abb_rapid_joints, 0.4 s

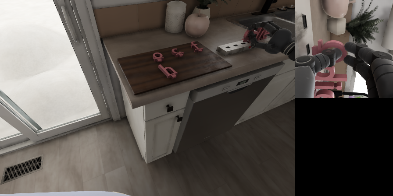R joints 94 55 -107 94 16 6 90, 1032 -201 103, 71 71 2, -2 -1 100, 3, tips 0 -15 176, 15 10 178, -15 10 178. Torso joints 497. Base. Head 22 47. Camera 131 23 402, 63 26 -73, 37 -93 -1
MoveAbsJ [93.6,54.7,-106.8,94.1,15.5,5.6,90.1], vmax, fine, tool0;
g_MoveTo 2.7;
Set_thumb [0.0,-15.0,175.6];
Set_index [15.2,10.4,177.6];
Set_middle [-15.2,10.2,177.7];
Set_torso [496.9];
Set_base [0.0,0.0,0.0];
Set_head [21.9,47.0];

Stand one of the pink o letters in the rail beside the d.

MoveAbsJ [92.5,54.5,-106.6,94.3,17.2,4.4,89.1], vmax, fine, tool0;
g_MoveTo 0.5;
Set_thumb [0.0,-6.6,172.4];
Set_index [15.2,4.0,175.2];
Set_middle [-15.2,4.2,175.4];
